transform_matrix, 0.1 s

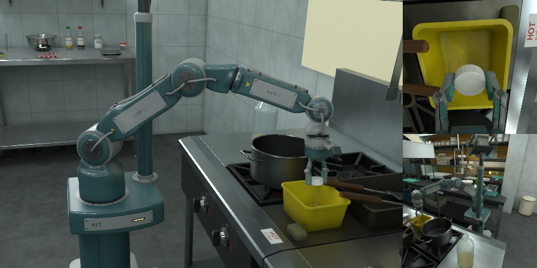R 363 560 979, 17 -1 -98, -1 -100 1, 36. Base. Camera 1275 -85 1487, -89 30 -34, 30 95 3
matrix: 0.985 -0.010 0.174 0.363 -0.009 -1.000 -0.009 0.560 0.174 0.008 -0.985 0.979; gripper: 0.036
base: 0.000 0.000 0.000

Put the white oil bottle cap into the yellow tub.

matrix: 0.985 -0.001 0.173 0.361 -0.001 -1.000 0.000 0.561 0.173 0.000 -0.985 0.947; gripper: 0.027
